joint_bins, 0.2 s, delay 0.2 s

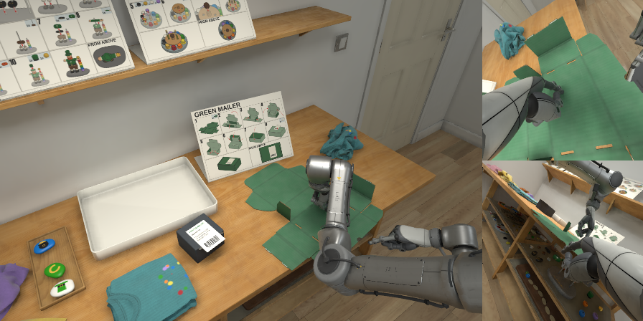R joints -25 14 -41 120 -24 -31 22, 383 -69 785, 39 18 -90, 82 37 43, 0, tips 27 85 102, 32 119 131, 5 44 70, -11 41 63. L joints 47 18 -46 86 52 -88 -18, 623 34 858, -9 35 -93, -23 90 36, 0, tips 27 -86 102, 31 -117 132, 5 -43 70, -11 -41 63. Torso joints 784. Base. Camera 174 795 1780, 59 -52 -62, -67 -74 -2

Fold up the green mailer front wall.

128 128 128 128 128 128 128 0 128 128 128 128 128 128 128 128 128 128 128 128 128 128 128 128 128 128 128 0 128 128 128 128 127 127 128 128 128 128 128 128 128 128 128 128
